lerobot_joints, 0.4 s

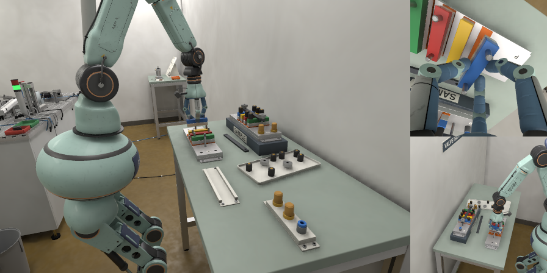R joints -18 13 130 -9 31 -60, 325 103 97, 0 -4 -100, 7 100 -4, 22, tips 0 -21 146, 15 11 145, -14 10 145. Torso joints 267. Base. Camera 125 -886 390, 22 91 -35, 97 -25 -4
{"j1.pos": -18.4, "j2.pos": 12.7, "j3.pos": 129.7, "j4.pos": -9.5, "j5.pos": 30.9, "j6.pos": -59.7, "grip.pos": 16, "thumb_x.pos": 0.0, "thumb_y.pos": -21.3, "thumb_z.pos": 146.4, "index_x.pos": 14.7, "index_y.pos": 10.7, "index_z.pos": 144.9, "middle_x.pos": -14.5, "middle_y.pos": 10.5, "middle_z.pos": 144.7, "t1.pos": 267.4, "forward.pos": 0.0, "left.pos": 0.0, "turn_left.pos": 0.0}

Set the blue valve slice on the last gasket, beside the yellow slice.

{"j1.pos": -18.3, "j2.pos": 15.4, "j3.pos": 130.6, "j4.pos": -11.7, "j5.pos": 27.3, "j6.pos": -61.6, "grip.pos": 5, "thumb_x.pos": 0.0, "thumb_y.pos": -14.0, "thumb_z.pos": 143.6, "index_x.pos": 12.5, "index_y.pos": 6.1, "index_z.pos": 143.0, "middle_x.pos": -11.8, "middle_y.pos": 6.0, "middle_z.pos": 143.0, "t1.pos": 267.5, "forward.pos": 0.0, "left.pos": -0.1, "turn_left.pos": 0.0}
